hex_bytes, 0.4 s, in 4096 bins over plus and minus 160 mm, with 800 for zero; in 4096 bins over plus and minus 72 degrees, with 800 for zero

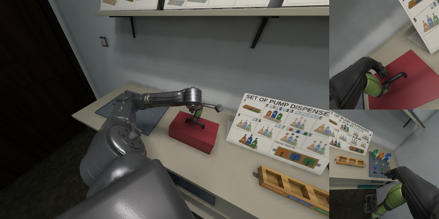R 443 127 -202, -1 100 -1, 85 1 53, 96, tips 15 -12 123, 21 106 124, 4 106 125, -13 107 122, -28 104 102. L 174 434 433, 2 100 0, -48 1 -88, 19, tips 15 -30 124, 24 -64 125, 6 -64 125, -10 -40 64, -22 -39 59. Base. Head 58 40. Camera 590, 0 65 76, 100 0 0

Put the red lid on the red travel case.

8007FC7FF80080080000080080080080080080080080080080080080080080080082E91D5BA800800800CD6800800800800800800800800800800800810800800800800800800800800
